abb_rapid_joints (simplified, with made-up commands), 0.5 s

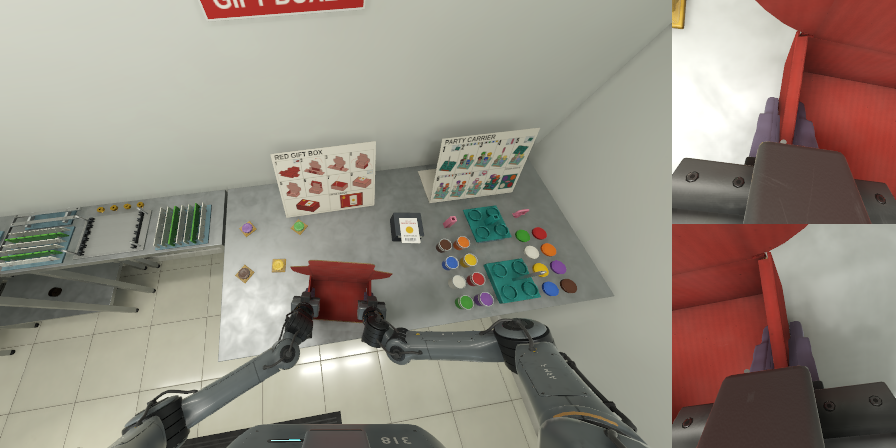R joints 29 32 -110 93 35 -62 80, 318 -127 891, 56 -4 -82, -7 -100 0, 13. L joints -6 25 -61 92 34 -43 32, 334 102 896, 58 -5 -81, -7 -100 1, 13. Torso joints 698. Base. Head 0 66. Camera 220 0 1808, 41 0 -91, 0 -100 0
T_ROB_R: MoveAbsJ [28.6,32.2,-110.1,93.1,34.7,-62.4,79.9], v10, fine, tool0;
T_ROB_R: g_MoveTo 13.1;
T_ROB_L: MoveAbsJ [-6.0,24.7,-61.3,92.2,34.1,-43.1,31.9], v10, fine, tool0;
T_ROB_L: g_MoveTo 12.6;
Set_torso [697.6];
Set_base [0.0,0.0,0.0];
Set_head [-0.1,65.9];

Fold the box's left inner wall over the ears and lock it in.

T_ROB_R: MoveAbsJ [28.8,31.8,-111.1,92.6,36.0,-62.2,79.6], v10, fine, tool0;
T_ROB_R: g_MoveTo 4.2;
T_ROB_L: MoveAbsJ [-6.6,23.2,-64.0,86.6,39.5,-33.3,31.9], v50, fine, tool0;
T_ROB_L: g_MoveTo 12.1;
Set_torso [696.0];
Set_base [0.0,0.1,0.0];
